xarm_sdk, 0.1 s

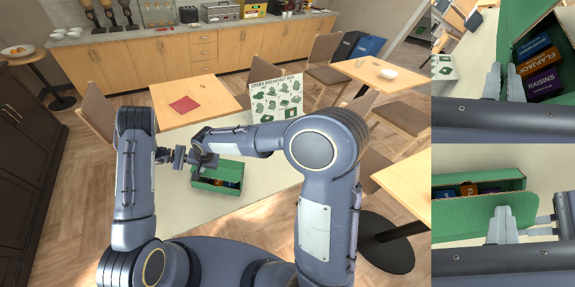R 409 123 199, 15 14 -98, 1 99 14, 0. L 493 158 140, 18 -94 -29, -68 9 -73, 6. Base. Camera 51 13 781, 65 10 -75, 15 -99 0
right.set_servo_cartesian([408.7, 123.0, 199.0, 171.7, 8.6, 178.2])
right.set_gripper_position(0)
left.set_servo_cartesian([492.6, 157.9, 140.4, -111.6, -38.4, -155.4])
left.set_gripper_position(49)
base.move(0.0, 0.0, 0.0)

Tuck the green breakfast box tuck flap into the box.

right.set_servo_cartesian([398.9, 122.4, 162.4, 172.0, 10.4, 177.8])
right.set_gripper_position(2)
left.set_servo_cartesian([492.6, 159.8, 138.9, -109.9, -36.8, -155.3])
left.set_gripper_position(2)
